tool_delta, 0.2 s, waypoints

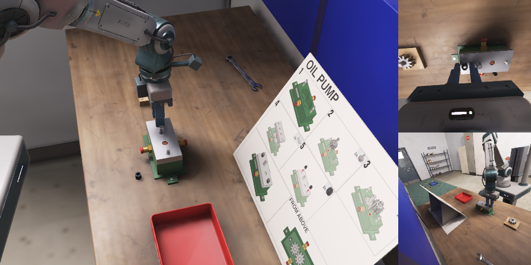R -89 757 842, 0 100 -1, 27 -1 -96, 22. Camera 830, 1 69 72, 100 -1 0

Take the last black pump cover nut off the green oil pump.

R500500500500500561500
